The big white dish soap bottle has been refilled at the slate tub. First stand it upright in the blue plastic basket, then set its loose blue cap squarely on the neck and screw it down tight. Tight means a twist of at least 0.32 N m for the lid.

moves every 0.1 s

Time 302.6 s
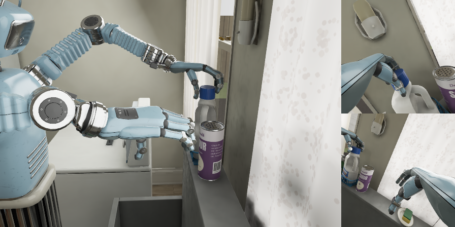C520 R495569380516593532594476523086t517538627i525641627m506641628r489641622l472644606e386535323 L534566483528593477405531509062t516452628i525374627m506374627r489375623l473372606e423517537

Lt501493500i499503500r500504500
Lt500486500i499508500m500502500
Lt500481500i499512500m500506500
hold
L500500501t501485499i499515499m500509499r500502500l500502500
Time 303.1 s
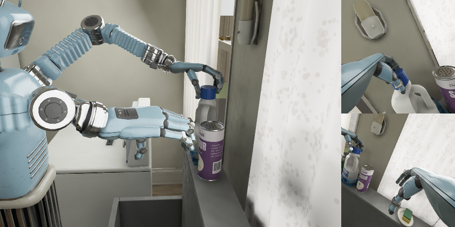C520 R495569380516593532594476523086t517538627i525641627m506641628r489641622l472644606e386535323 L533567483528593477405531509055t516444629i525374627m506372627r489378623l473375606e423517537

hold
L500500501500501500500
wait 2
Lt500493500i499508500m500505500
Lt500499500i500501500m500501500
Lt500502500i500498500m500498500r500498500l500498500
Lt500504500i500496500m500496500r500495500l500495500
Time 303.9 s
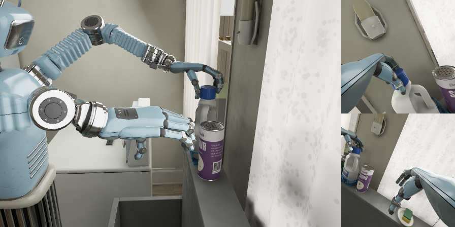C520 R495569380516593532594476523086t517538627i525641627m506641628r489641622l472644606e386535323 L533566483528593476405531510059t516447628i525372627m506371627r489379623l473376606e423517537

Lt500507500i500494500m500493500r500488500l500490500
Lt500508500i500494500r500488500
Lt500508499i500497500m500498500l500494500
Lt500503499m500501500l500496500
Ll500497500
hold
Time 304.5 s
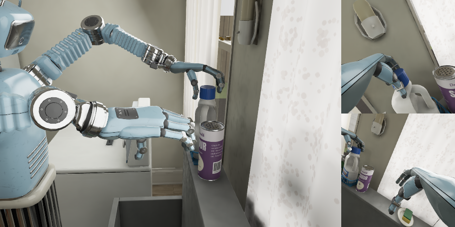C520 R495569380516593532594476523086t517538627i525641627m506641628r489641622l472644606e386535323 L534567483528593476405531510072t516455628i525366627m507366627r489366623l472364606e423517537

hold
Lt500495500i499505500m500505500r500504500l500504500
hold
Lt500495500i500505500m500505500r500505500l500504500
Lt500501500i500505500m500505500r500505500l500504500
Li500505500m500505500r500505500l500504500
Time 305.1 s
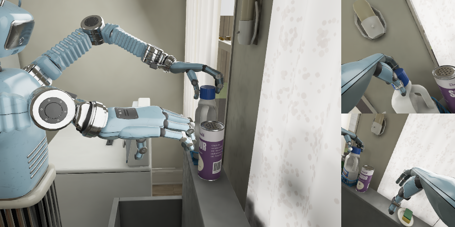C520 R495569380516593532594476523086t517538627i525641627m506641628r489641622l472644606e386535323 L533567483528593476405531510062t516451628i525373627m506373627r489373623l472370606e423517537

Lt500499500i500501500m500500499r500506500l500505500
Lt500492500i500502500m500500499l500504500
Lt500485500i500506500m500502500
Lt500481500i499511500m500506500
Lt501484500m500507500
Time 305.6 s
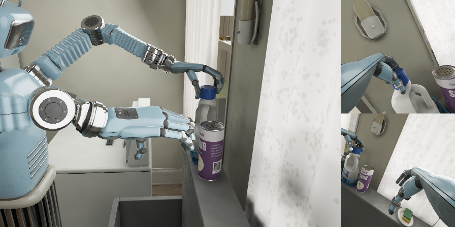C520 R495569380516593532594476523086t517538627i525641627m506641628r489641622l472644606e386535323 L533567483528593476405531510055t516444628i525373627m506372627r489377623l472374606e423517537

L500500500t501485499i499514499m500509499r500502500l500502500
Lm500510499
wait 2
Lt500493500i499508500m500505500
Lt500499500i500501500m500501500
Lt500502500i500498500m500498500r500498500l500498500
Lt500503500i500496500m500496500r500495500l500495500
Lt500507500i500494500m500494500r500488500l500491500
Lt500509499i500494500m500494500r500489500
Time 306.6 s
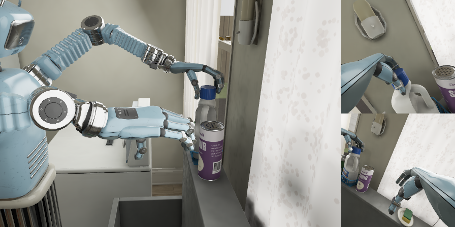C520 R495569380516593532594476523086t517538627i525641627m506641628r489641622l472644606e386535323 L533567483528593476405531510064t516449629i525369627m507368627r489373623l472371607e423517537

Lt500509499i500498500m500498500l500494500
Lt500504499l500495500
hold
Lt500499500m500501500
Lt500499500
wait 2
Lt500495500i500505500m500505500r500504500l500504500
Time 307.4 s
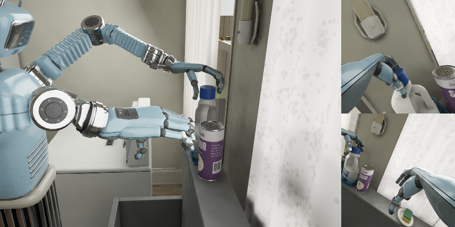C520 R495569380516593532594476523086t517538627i525641627m506641628r489641622l472644606e386535323 L534567483528593476405531510072t516455628i525367627m507367627r489366623l472363607e423517537

hold
Lt500495500i500505500m500505500r500505500l500504500
Lt500501500i500505500m500505500r500505500l500504500
L500499500500499500500t500501500i500505500m500505500r500505500l500504500
Lt500499500i499500500m500499500r500506500l500506500
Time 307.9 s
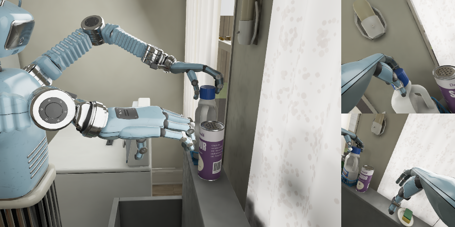C520 R496569380516593532594476523086t517538627i525641627m506641628r489641622l472644606e386535323 L534567483528593477405531509061t516452628i525374627m506374627r489374623l472371607e423517537

L499500500t500492500i499502500m500500499
Lt500485500i499506500m500502499
Lt501482500i499511500m500506500
Li499512500m500507500
Lt501485499i499514499m500509499r500502500l500503500
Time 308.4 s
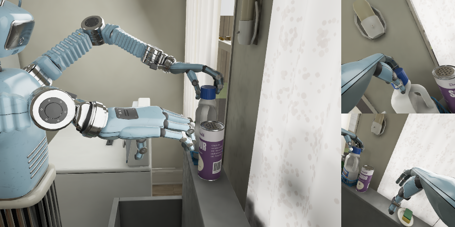C520 R495569380516593532594476523086t517538627i525641627m506641628r489641622l472644606e386535323 L533567483528593477405531509055t516444628i525373627m507372627r489378623l472374607e423518537

Lm500510499
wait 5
L500499501
hold
hold
L499499501t500489500i499511500m500507500
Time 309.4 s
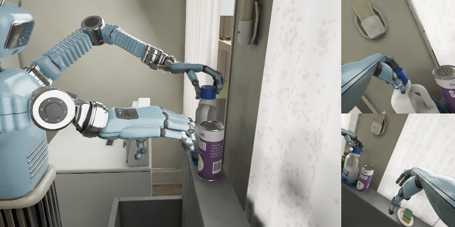C520 R495569380516593532594476523086t517538627i525641627m507641628r489641622l472644606e386535323 L534567483528593477405531509055t516444628i525373627m507373627r489379623l472377607e423518537

Lt500496500i500504500m500503500
Lt500501500i500499500m500499500r500499500l500499500
Lt500503500i500497500m500497500r500497500l500497500
Lt500505500i500495500m500495500r500494500l500494500
Lt500508500i500494500m500494500r500488500l500488500
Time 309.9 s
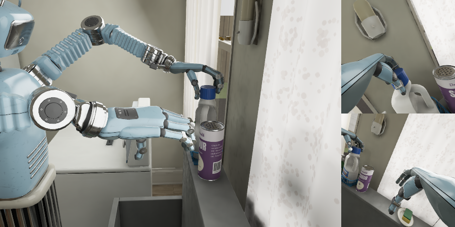C520 R495569380516593532594476523086t517538627i525641627m506641628r489641622l472644606e386535323 L533567483528593477405531509062t516448629i525370627m507369627r489376623l472374607e423518537

Lt500509499i500496500m500497500
Lt500506499
Lt500502499
hold
Lt500499500
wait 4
L500500499
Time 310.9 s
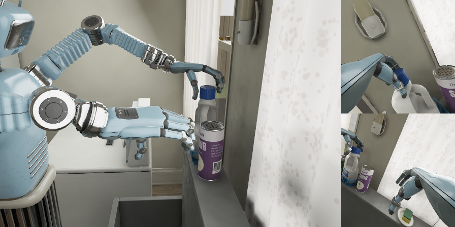C520 R495569380516593532594476523086t517538627i525641627m506641628r489641622l472644606e386535323 L533567484528593477405531509073t516456628i525366627m507366627r489367623l472364607e423517537

hold
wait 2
Lt500495500i500505500m500505500r500505500l501504499
hold
Lt500495500i500505500m500505500l500504500
Lt500495500i500505500m500505500r500505500l500505500
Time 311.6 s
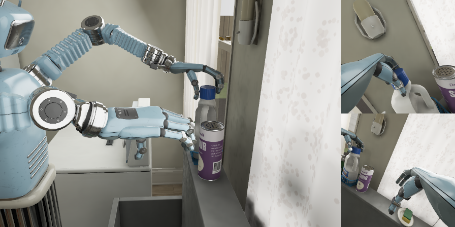C520 R495569380516593532594476523086t517538627i525641627m507641628r489641622l472644606e386535323 L533567483528593477405531509063t516451628i525371627m507371627r489371623l473368606e423517537

Lt500501500i500505500m500505500l500505500
Lt500499500i499500500m500500499r500505500l500505500
Lt500494500i499503500m500501499
Lt500486500i499507500m500503500
Lt501482500i500512500m500506500
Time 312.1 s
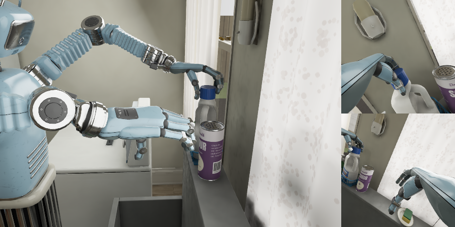C520 R495569380516593532594476523086t517538627i525641627m506641628r489641622l472644606e386535323 L533567483528593477405531509058t516448628i525373627m507372627r489377623l472374606e423518537

Lm500507500
Lt501485499i499514499m500509499r500502500l500502500
hold
L500500501500501501500
hold
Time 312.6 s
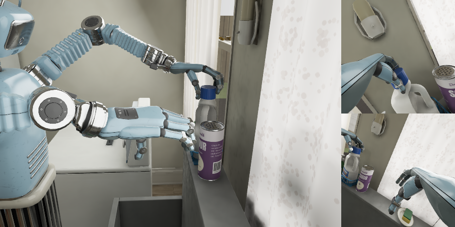C520 R495569380516593532594476523086t517538627i525641627m506641628r489641622l472644606e386535323 L534567483528593477405530509055t516444628i525373627m507372627r489379623l472376606e423517537

L499500500
hold
hold
Lt500493500i499508500m500505500
Lt500499500i500501500m500501500
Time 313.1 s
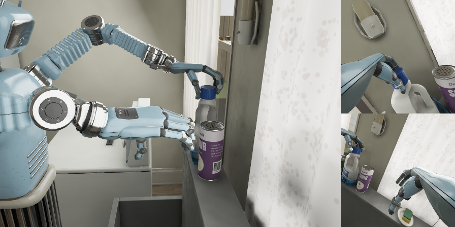C520 R495569380516593532594476523086t517538627i525641627m506641628r489641622l472644606e386535323 L533567483528593477405530510055t516444628i525373627m507372627r489379623l472376606e423517537

Lt500502500i500498500m500498500r500498500l500498500
Lt500504500i500496500m500496500r500495500l500495500
Lt500508500i500494500m500494500r500488500l500490500
Lt500509499i500494500m500494500r500489500l501492500
Lt500508499i500497500m500498500l501494500
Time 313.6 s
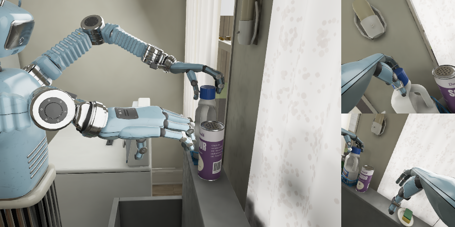C520 R495569380516593532594476523086t517538627i525641627m506641628r489641622l472644606e386535323 L533567483527593477405530510070t516453628i525367627m507366627r489368623l472367606e423517537

Lt500503499m500501500l500496500
Li500501500
Lt500499500
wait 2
Lt500495500i500505500m500505500r500504500l500505500
hold
Lt500495500i500505500m500505500r500504500l500505500
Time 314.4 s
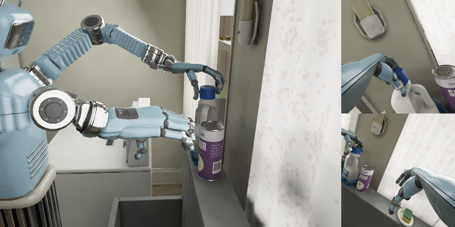C520 R495569380516593532594476523086t517538627i525641627m506641628r489641622l472644606e386535323 L533567483527593477405530510064t516451628i525371627m507371627r489369623l472368606e423517537

Lt500495500i500505500m500505500r500505500l500504500
Lt499500500i500505500m500505500l500505500
Lt500498500i500501500m500501500r500506500l500505500
Lt500492500i499504500m500502500
Lt501484500i499508500m500504500
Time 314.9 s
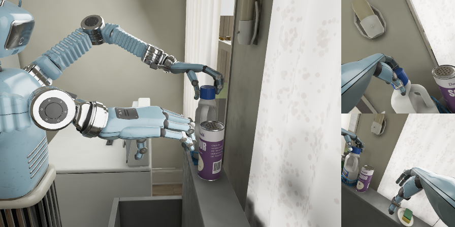C520 R495569380516593532594476523086t517538627i525641627m506641628r489641622l472644606e386535323 L533567483527593477405530510058t516448628i525373627m507372627r489377623l472374606e423517537

Lt501482500i499511500m500506500
Lt501484499i499513499m500508499r500502500l500501500
Lm500509499l500502500
Li499514500
L500500501
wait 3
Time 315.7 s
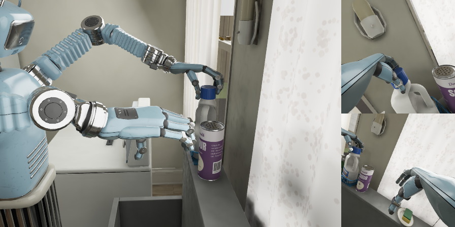C520 R495569380516593532594476523086t517538627i525641627m506641628r489641622l472644606e386535323 L533567483528593476405530510055t516444628i525373628m507372628r489378623l472376606e423518537

L500500500500500500500t500489499i499511499m500507499
Lt500496500i500504500m500503500
Lt500501500i500499500m500499500r500499500l500499500
Lt500503500i500497500m500497500r500497500l500497500
Lt500504500i500495500m500495500r500494500l500494500
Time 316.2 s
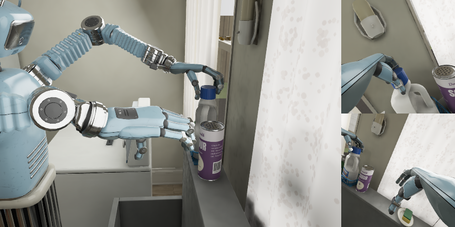C520 R495569380516593532594476523086t517538627i525641627m506641628r489641622l472644606e386535323 L533567483528593476405531510060t516447628i525371628m507370628r489377623l472374606e423518537

Lt500509500i500493500m500493500r500489500l500488500
Lt500510500i500496500m500497500
Lt500509499i499499500m500500499
Lt500502500
Lt500499500m500501500
Lt500498500
hold
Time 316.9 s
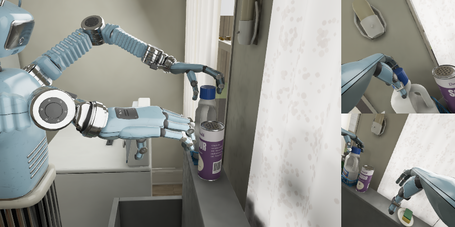C520 R496569380516593532594476523086t517538627i525641627m507641628r489641622l472644606e386535323 L534567483528593476405530510073t516456628i524366628m507366627r489367623l472363606e423518537

hold
Lt500496500i500504500m500505500r500504500l500504500
Lt500495500
Li500504500m500505500r500504500l500504500
Lt500495500i500504500m500505500r500505500l500504500
Lt500495500i500504500m500505500l500504500
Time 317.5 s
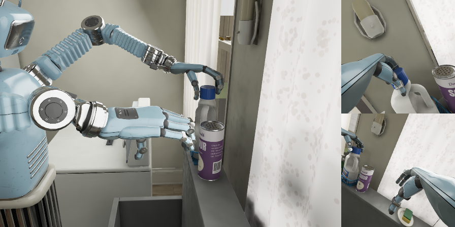C520 R495569380516593532594476523086t517538627i525641627m506641628r489641622l472644606e386535323 L533567483528593476405530510061t516450628i524372628m507373627r489373623l472369607e423518537

Lt499500500i500504500m500500499r500505500l500504500
Lt499500500i501500500r500504500l500505500
Lt500494500i500503500m500502500
Lt501486500i500507500m500505500
Lt501482500i499511500m500508500
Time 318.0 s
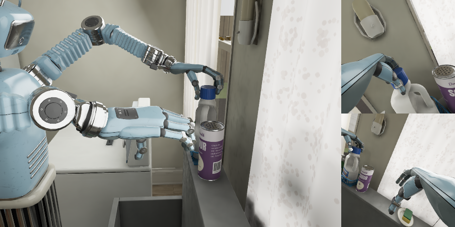C520 R495569380516593532594476523086t517538627i525641627m506641628r489641622l472644606e386535323 L533567483528593477405530510057t516446628i525373628m507372627r489377623l472375606e423518537

hold
Lt500485499i499513499m500510499r499502500l500501500
hold
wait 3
L500499501
hold
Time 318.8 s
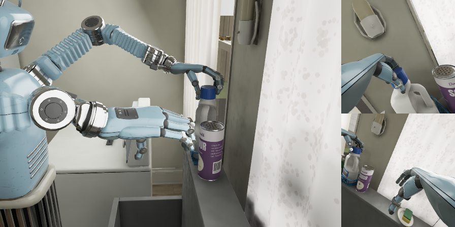C520 R495569380516593532594476523086t517538627i525641627m506641628r489641622l472644606e386535323 L533567483528593477405531510054t516444629i525373628m507372627r488379623l472376606e423518537

hold
Lt501490499i499511500m500508500
Lt500496500i500504500m500503500
Lt500501500i500499500m500499500r500499500l500499500
Lt500502500i500497500m500497500r500497500l500497500
Lt500504500i500495500m500495500r500494500l500494500
Lt500508500i500494500m500494500r500488500l500489500
Lt500509500m500497500
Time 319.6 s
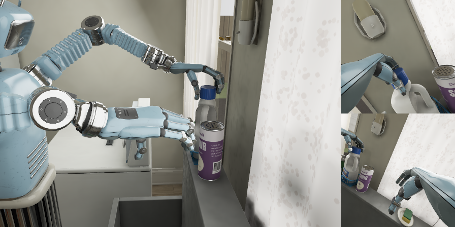C520 R495569380516593532594476523086t517538627i525641627m506641628r489641622l472644606e386535323 L533567483528593477405531510066t516450629i525368628m507367628r488372623l472369607e423518537

Lt500509499i500499500
Lt500503499m500501500
L499500500
Lt500498500
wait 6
Lt500496500i500504500m500505500r501504500l501504500
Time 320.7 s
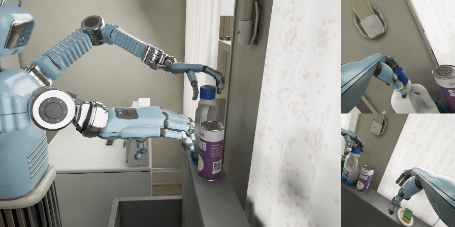C520 R495569380516593532594476523086t517538627i525641627m506641628r489641622l472644606e386535323 L533567483528593476405530510072t516456628i525367628m507367628r488366623l472364607e423518537

hold
Lt500496500i500504500m500505500r500505500l500504500
Lt500495500i500505500m500505500r500505500l500504500
Lt500495500m500505500r500505500l500504500
Lt500501500i500505500m500500499r500505500l500504500
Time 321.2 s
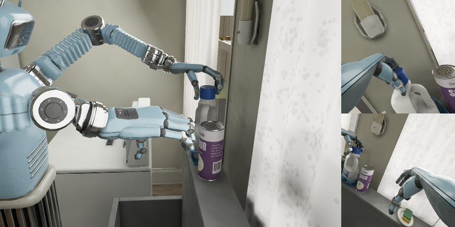C520 R495569380516593532594476523086t517538627i525641627m506641628r489641622l472644606e386535323 L534567483528593476405530510060t516450628i525373628m507373628r489374623l473371607e423518537

Lt500496501i499503500m500502500r500504500l500504500
L499500500t500489501i499507500m500504500
Lt500482500i499510500m500507500
Li499511499
Li499512499m500508499l500501500
L500500500r500501500
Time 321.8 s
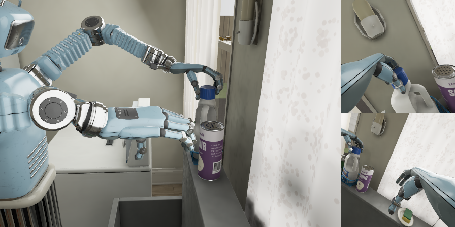C520 R495569380516593532594476523086t517538627i525641627m506641628r489641622l472644606e386535323 L533567483528593476405530509054t516445629i525374628m507373627r489378623l472375607e423518537

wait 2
Lt500493500i499507500m500504500
Lt500499500i500501500m500501500
Lt500502500i500498500m500498500r500497500l500498500
Lt500504500i500496500m500496500r500495500l500495500
Lt500506500i500494500m500494500r500489500l500491500
Lt500509499i500494500r500490500
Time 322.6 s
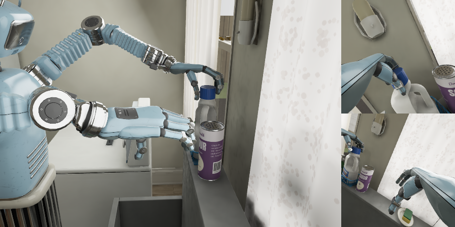C520 R495569380516593532594476523086t517538627i525641627m507641628r489641622l472644606e386535323 L533567483528593477405530510063t516449629i525370628m507369628r489373623l472370607e423518537

Lt500507499i500497500l500494500
Lt500503499
hold
Ll500499500
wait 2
Lt500496500i500505500m500505500r500504500l500504500
hold
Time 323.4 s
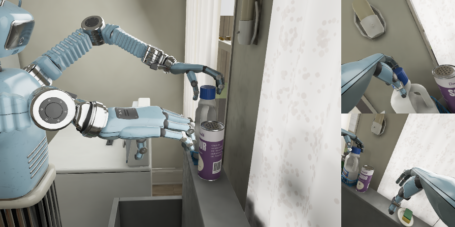C520 R495569380516593532594476523086t517538627i525641627m506641628r489641622l472644606e386535323 L533568483527593476405530510068t516453628i525369628m507369627r489368623l472366607e423518537

Lt500496500i500505500m500505500r500504500l500504499
Lt500496500i500505500m500505500r500505500l500504499
Lt500496500i500505500m500505500l500504500
Lt500501500i500500499m500500499r500506500l500506500
Lt500496500i500503500m500501500
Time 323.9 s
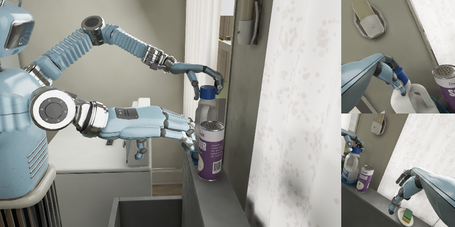C520 R496569380516593532594476523086t517538627i525641627m506641628r489641622l472644606e386535323 L534568483528593476405530510061t516451628i525373627m507373627r489375623l472373606e423518537

Lt500489500i499507500m500503499
Lt501483500i499511500m500506500
Li499511500
Lt501485499i499514499m500509499r500503500l500502500
L500500501
hold
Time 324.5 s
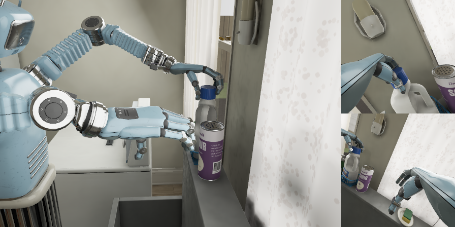C520 R495569380516593532594476523086t517538627i525641627m506641628r489641622l472644606e386535323 L533568483528593476405531510055t516444628i525374627m507373627r489379623l472376606e423518537

hold
Lt500493500i499508500m500505500
Lt500499500i500501500m500501500
Lt500502500i500498500m500498500r500498500l500498500
Lt500504500i500496500m500496500r500495500l500495500
Lt500507500i500494500m500493500r500488500l500490500
Lt500509500i500494500r500489500l501493500
Lt500508499i500497500m500498500l501495500
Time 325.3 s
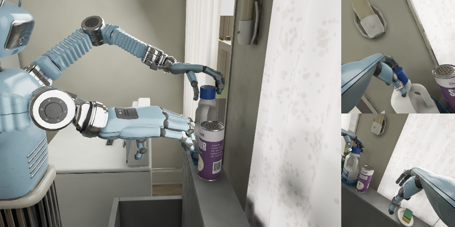C520 R495569380516593532594476523086t517538627i525641627m507641628r489641622l472644606e386535323 L534568484528593476405530510072t516454628i525366628m507365627r489368623l472367606e423518537

Lt500503499m500501500l500495500
Ll500496500
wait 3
Lt500495500i499505500m500505500r500504500l500505500
hold
Lt500495500i500505500m500505500r500504500l500505500
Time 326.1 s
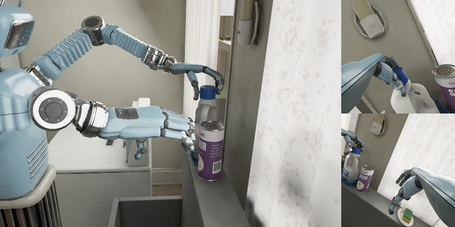C520 R495569380516593532594476523086t517538627i525641627m506641628r489641622l472644606e386535323 L534568483528593476405530510064t516451628i525371627m507371627r489370623l473368606e423518537

Lt500495500i500505500m500505500r500504500l500505500
Lt500501500i500505500m500505500r500504500l500505500
Lt500498500i500501500m500501500r500505500l500505500
Lt500492500i500504500m500502499
Lt500484500i499508500m500504499l500501500
Lt501482500i499511500m500506500
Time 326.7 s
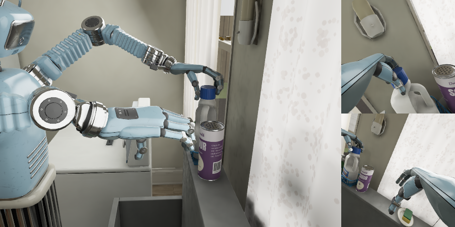C520 R495569380516593532594476523086t517538627i525641627m506641628r489641622l472644606e386535323 L533568483528593476405530510057t516447628i525373627m507372627r489376623l473374606e424518537

Lt501483499i499513499m500508499r500502500l500501500
L500500500m500509499
Li499514499
Ll500501500
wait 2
Lt500493500i499508500m500505500
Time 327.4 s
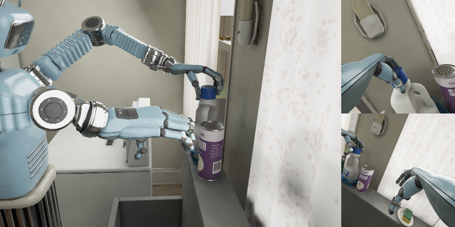C520 R495569380516593532594476523086t517538627i525641627m506641628r489641622l472644606e386535323 L534568483528593477405531510054t516443628i525373627m507372627r489378623l472376606e424518537

Lt500499500i500501500m500501500
Lt500502500i500498500m500498500r500498500l500497500
Lt500503500i500496500m500496500r500495500l500495500
Lt500508500i500494500m500493500r500488500l501492500
Lt500510500i500494500l500490500
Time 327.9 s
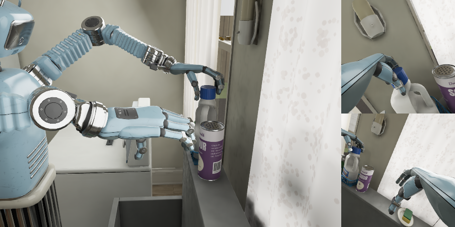C520 R495569380516593532594476523086t517538627i525641627m507641628r489641622l472644606e386535323 L533568483528593476405531510067t516450629i525367628m507366628r489370623l473369606e424518537

Lt500510499i500498500m500499500
Lt500504499
hold
Lt500498500
Lt500499500
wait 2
Lt500495500i500505500m500505500r500504500l500505500
hold
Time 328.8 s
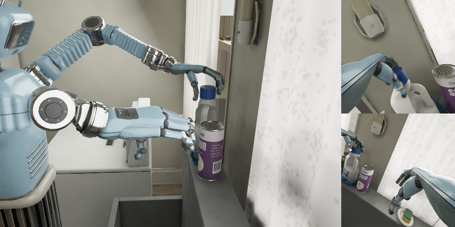C520 R495569380516593532594476523086t517538627i525641627m506641628r489641622l472644606e386535323 L534568483527593476405530510068t516453628i525369628m506369627r489368623l472366606e424518537

Lt500495500i500505500m500505500r500504500l500505500
Lt500495500i500505500m500505500r500504500l500505500
Lt499500500i500505500m500505500r500504500l500505500
Lt500499500i499500500m500500499r500506500l500505500
Lt500494500i499503500m500501499
Lt501487500i499507500m500503500
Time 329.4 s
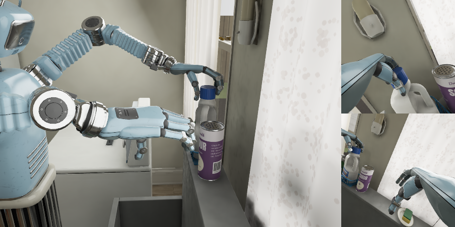C520 R495569380516593532594476523086t517538627i525641627m506641628r489641622l472644606e386535323 L534568483528593476405530510060t516449628i524373627m506372627r489376623l472374606e424518537

Lt501482500i500512500m500506500
Lm500507500
Lt500485499i499514499m500509499r500502500l500501500
L499499500500501500500m500510499
Ll500501500
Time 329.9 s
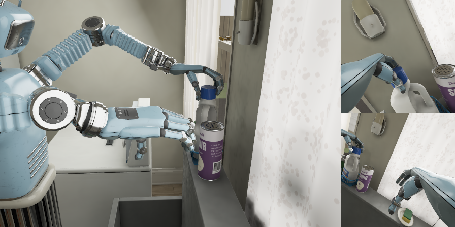C520 R495569380516593532594476523086t517538627i525641627m506641628r489641622l472644606e386535323 L533568483528593476405531510054t516443629i525373627m506372627r489378623l472375606e424518537

L500499501
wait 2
Lt501490499i499511500m500508500
Lt500496500i500504500m500503500
Lt500501500i500499500m500499500r500499500l500499500
Lt500503500i500497500m500497500r500497500l500497500
Lt500504500i500495500m500495500r500494500l500494500
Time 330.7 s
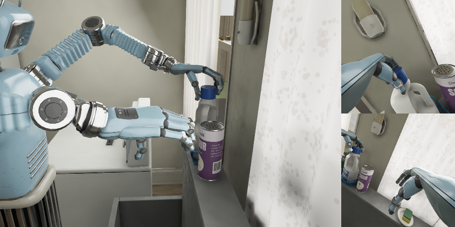C520 R495569380516593532594476523086t517538627i525641627m506641628r489641622l472644606e386535323 L533568483528593476405531510060t516447629i525371628m506370628r489376623l472374606e424518537

Lt500508500i500494500m500494500r500489500l500489500
Lt500509500i500496500m500497500
Lt500508499i500499500
Lt500503499m500501500
L500496500
